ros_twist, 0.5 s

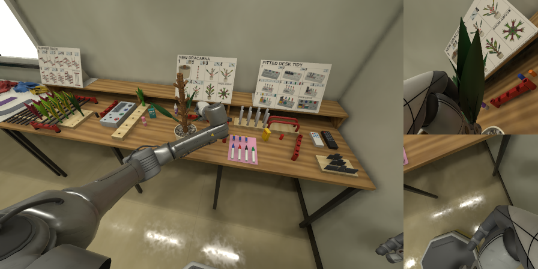R 297 -392 269, -35 75 -55, 47 -37 -80, 14, tips 15 29 134, 16 72 136, 7 47 80, -11 44 71. L 788 178 208, 23 41 -88, -86 -35 -38, 0, tips 17 -40 134, 17 -60 135, 7 -49 68, -11 -47 60. Base. Camera 135 16 714, 71 16 -69, 22 -98 0

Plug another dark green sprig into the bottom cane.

right_twist: {linear: {x: 0.000, y: 0.000, z: 0.000}, angular: {x: 0.00, y: 0.00, z: 0.00}}
right_gripper: {position: 0.014}
right_thumb: {thumb_x: 0.000, thumb_y: 0.000, thumb_z: 0.000}
right_index: {index_x: 0.000, index_y: 0.000, index_z: 0.000}
right_middle: {middle_x: 0.000, middle_y: 0.000, middle_z: 0.000}
right_ring: {ring_x: 0.000, ring_y: 0.000, ring_z: 0.000}
left_twist: {linear: {x: 0.000, y: 0.013, z: -0.011}, angular: {x: -0.04, y: 0.01, z: 0.01}}
left_gripper: {position: 0.000}
left_thumb: {thumb_x: 0.000, thumb_y: 0.000, thumb_z: 0.000}
left_index: {index_x: 0.000, index_y: 0.000, index_z: 0.000}
left_middle: {middle_x: 0.000, middle_y: 0.000, middle_z: 0.000}
left_ring: {ring_x: 0.000, ring_y: 0.000, ring_z: 0.000}
cmd_vel: {linear: {x: 0.000, y: 0.000}, angular: {z: 0.000}}
